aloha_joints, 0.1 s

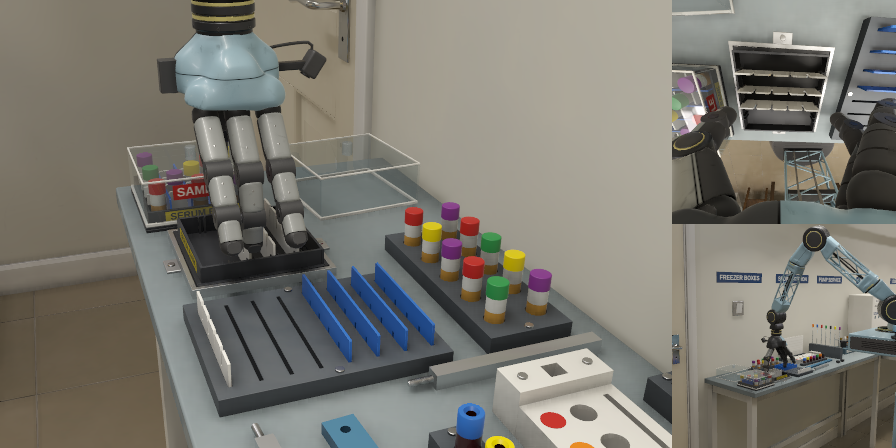R joints -31 44 -17 113 25 26 89, 631 179 69, 0 -1 -100, -4 -100 1, 131, tips 0 -78 176, 30 120 161, 0 76 178, -30 123 158. Torso joints 591. Camera 439 -536 370, 36 84 -41, 92 -39 1
[-0.545, 0.769, -0.294, 1.973, 0.441, 0.462, 1.545, 0.86, 0.000, -0.078, 0.176, 0.030, 0.120, 0.161, 0.000, 0.076, 0.178, -0.030, 0.123, 0.158, 0.591]

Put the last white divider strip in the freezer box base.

[-0.506, 0.736, -0.292, 2.021, 0.436, 0.446, 1.503, 0.86, 0.000, -0.077, 0.176, 0.030, 0.125, 0.157, 0.000, 0.076, 0.178, -0.030, 0.123, 0.157, 0.591]
